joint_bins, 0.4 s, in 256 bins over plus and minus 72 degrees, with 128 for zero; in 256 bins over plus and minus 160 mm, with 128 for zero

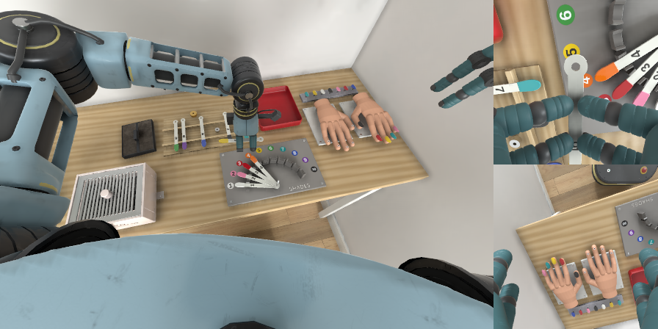R joints 3 132 11 107 -46 89 110, 385 -352 1163, 0 0 -100, 0 100 0, 112, tips 19 -66 131, 19 66 131, -19 66 131, -19 -66 131. L joints 97 23 -110 99 -86 73 -96, 438 44 894, 0 1 -100, -99 -16 0, 2, tips 19 9 109, 19 -10 109, -19 -9 109, -19 9 109. Torso joints 692. Base. Head 6 63. Camera 116 6 1372, 45 5 -89, 11 -99 0

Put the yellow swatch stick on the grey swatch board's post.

128 128 128 128 128 128 128 255 128 128 128 128 128 128 128 128 128 128 128 128 124 111 132 128 125 130 70 0 128 128 128 128 128 128 128 128 128 128 128 128 128 128 128 128 128 128
